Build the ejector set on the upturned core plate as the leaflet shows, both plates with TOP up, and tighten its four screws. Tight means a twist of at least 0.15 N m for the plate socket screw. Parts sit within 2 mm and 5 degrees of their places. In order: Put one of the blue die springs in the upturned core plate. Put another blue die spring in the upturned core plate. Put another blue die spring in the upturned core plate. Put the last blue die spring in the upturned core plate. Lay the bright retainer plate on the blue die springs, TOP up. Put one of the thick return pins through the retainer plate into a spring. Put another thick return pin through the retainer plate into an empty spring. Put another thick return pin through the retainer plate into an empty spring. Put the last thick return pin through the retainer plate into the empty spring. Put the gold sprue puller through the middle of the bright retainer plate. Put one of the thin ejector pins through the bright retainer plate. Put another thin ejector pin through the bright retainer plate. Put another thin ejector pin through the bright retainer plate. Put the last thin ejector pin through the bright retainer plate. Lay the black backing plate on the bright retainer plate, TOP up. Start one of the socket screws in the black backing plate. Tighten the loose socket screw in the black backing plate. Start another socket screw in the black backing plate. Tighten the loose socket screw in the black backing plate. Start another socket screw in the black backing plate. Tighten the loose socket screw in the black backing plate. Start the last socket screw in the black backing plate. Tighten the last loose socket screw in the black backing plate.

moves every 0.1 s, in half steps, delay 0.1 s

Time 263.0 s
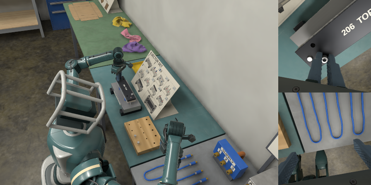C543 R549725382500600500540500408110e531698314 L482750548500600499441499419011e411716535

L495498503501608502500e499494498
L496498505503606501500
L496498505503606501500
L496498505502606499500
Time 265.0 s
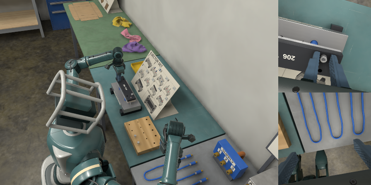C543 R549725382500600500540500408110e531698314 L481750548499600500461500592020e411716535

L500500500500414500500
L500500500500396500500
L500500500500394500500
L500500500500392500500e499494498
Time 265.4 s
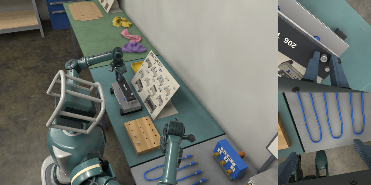C543 R549725382500600500540500408110e531698314 L481750548499600500419500559020e411716535

L500500500500392500500
L500498500500394500500
L500500500500394500500
L500500500500392500500
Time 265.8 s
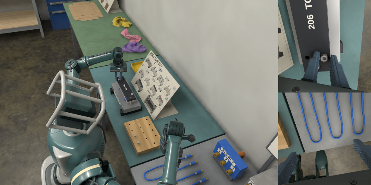C543 R549725382500600500540500408110e531698314 L481750548499600500402499483020e411716535

L500500500500392500500
L500500500500392500500e499492498
L500500500500394500500
L500500500499392498500
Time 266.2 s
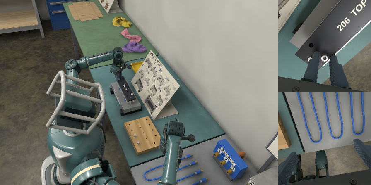C543 R549725382500600500540500408110e531698314 L481750548499600500445500416020e411715535

L500502500500392500500
L500500500500392500500
L500498500500392500500
L500500500500392500500
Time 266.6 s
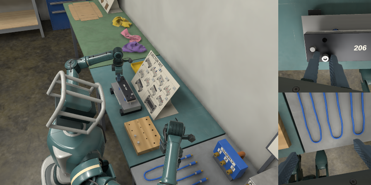C543 R549725382500600500540500408110e531698314 L481750548500600500523500403020e411715535

L500500500500392500500
L500500500499394498500e497496499
L500500500499394498500
L500500500500392500500
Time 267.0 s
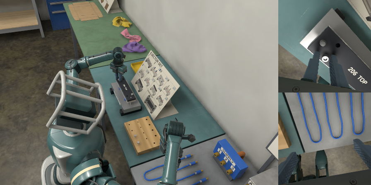C543 R549725382500600500540500408110e531698314 L481750548500600500586500449020e411715535

L500502500500392500500
L500500500500392500500
L500500500500392500500e499494498
L500500500500392500500
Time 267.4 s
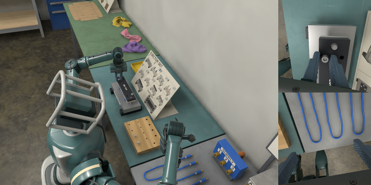C543 R549725382500600500540500408110e531698314 L481750548499600500596501528020e411716535

L500498500500392500500
L500500500500394500500
L500500500500400500500
L500500500500438500500
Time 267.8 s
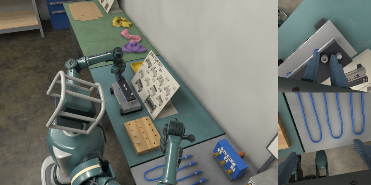C543 R549725382500600500540500408110e531698314 L481750548499600500546500589020e411715535

L500500500500478500500
hold
hold
L500500500500500500480
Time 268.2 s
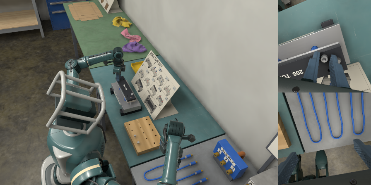C543 R549725382500600500540500408110e531698314 L481750548499600500519500598020e411715535

hold
hold
hold
L500500500500508500500
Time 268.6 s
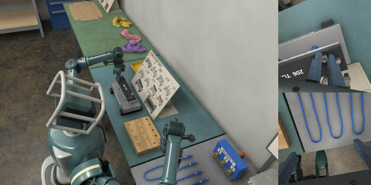C543 R549725382500600500540500408110e531698314 L481750548499600500519500598012e411715535

L500500500500546500500
L500500500500586500500e497498499
L500500500500604500500
L500500500500606500500
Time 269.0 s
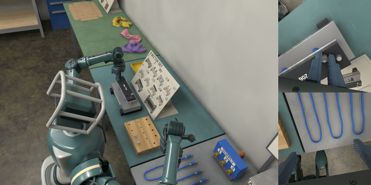C543 R549725382500600500540500408110e531698314 L481750548499600500550501586012e411715535

L500500500500608500500
L500500500500608500500e497500499
L499500498500608500500
L497500499500606500500
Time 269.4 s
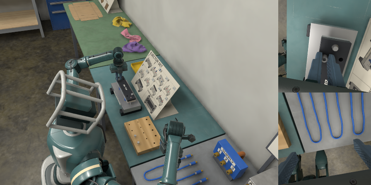C543 R549725382500600500540500408110e531698314 L482750548499600500599501513012e411715535

L497500499500608500500
L497500499498606501500e499494498
L497500499498606501500
L497500499501608502500
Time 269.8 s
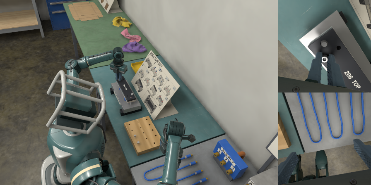C543 R549725382500600500539500408110e531698314 L482750548500600500584500446012e411715535

L496500500501608502500
L496500500500606500500
L496500500501608502500
L496500500501608502500
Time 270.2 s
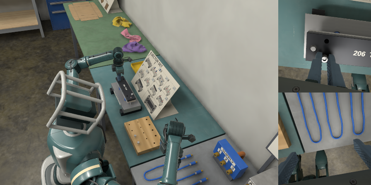C543 R549725382500600500540500408110e531698314 L482750548500600500518500402012e411716535

L496500500501608502500e500496500
L496500500501606502500
L495500503501608502500
L495500503501606502500
